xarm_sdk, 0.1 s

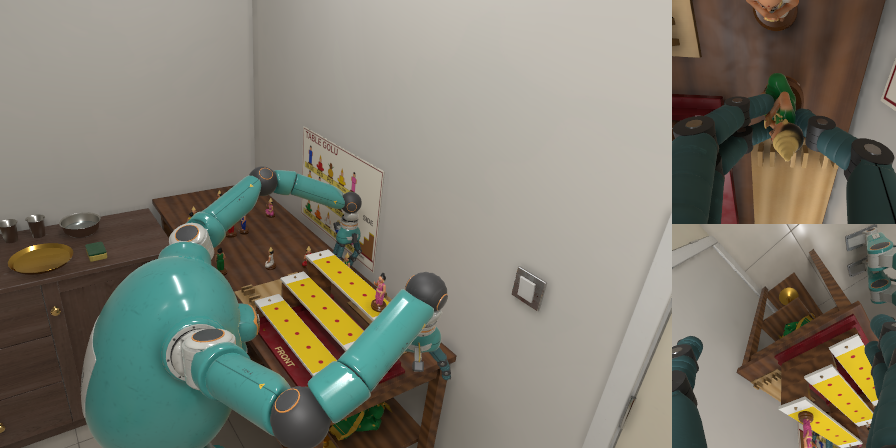R 438 -371 1164, 9 20 -98, -94 35 -1, 126, tips 0 -75 145, 12 75 146, -12 74 146. L 578 387 954, 1 1 -100, 97 24 1, 13, tips 0 15 146, 12 -16 147, -12 -14 147. Base. Camera 3 -1089 1907, 30 84 -45, 95 -31 5
right.set_servo_cartesian([438.0, -371.4, 1164.3, -179.4, 12.6, -110.3])
right.set_gripper_position(850)
right.move_thumb(0.0, -75.2, 145.3)
right.move_index(11.5, 74.6, 146.4)
right.move_middle(-11.5, 74.3, 146.5)
left.set_servo_cartesian([578.4, 387.3, 953.8, 179.4, -0.3, 103.8])
left.set_gripper_position(87)
left.move_thumb(0.0, 15.2, 145.7)
left.move_index(11.5, -15.5, 147.0)
left.move_middle(-11.5, -14.2, 146.6)
base.move(0.0, 0.0, 0.0)

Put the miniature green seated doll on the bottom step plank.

right.set_servo_cartesian([437.6, -370.9, 1164.6, -179.3, 12.6, -110.3])
right.move_thumb(0.0, -75.9, 144.8)
right.move_index(11.5, 74.5, 146.5)
right.move_middle(-11.5, 74.2, 146.5)
left.set_servo_cartesian([530.0, 395.1, 972.8, 179.6, 0.2, 102.3])
left.set_gripper_position(0)
left.move_thumb(0.0, 4.2, 140.7)
left.move_index(11.5, -5.6, 143.1)
left.move_middle(-11.5, -6.3, 143.6)
base.move(-0.2, 0.2, 0.0)
